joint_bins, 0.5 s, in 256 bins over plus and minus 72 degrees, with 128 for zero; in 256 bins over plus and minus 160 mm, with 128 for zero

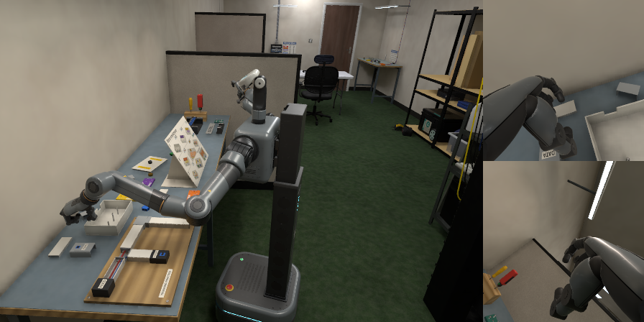R joints -30 48 53 132 4 -50 37, 370 -652 1196, 50 -72 -48, 48 -23 85, 31, tips 17 14 108, 27 79 110, 6 44 75, -13 40 67. L joints 12 63 6 90 52 -67 35, 598 568 915, 14 -16 -98, -87 -49 -4, 31, tips 17 -14 109, 27 -78 110, 6 -44 75, -13 -41 67. Torso joints 581. Base. Camera -262 1305 1626, 26 -87 -42, -96 -29 2

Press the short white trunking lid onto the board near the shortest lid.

128 128 128 128 128 128 128 82 128 128 128 128 128 128 128 128 128 128 128 128 160 121 110 80 140 127 106 83 128 128 128 128 128 128 128 128 128 128 128 128 128 128 128 128
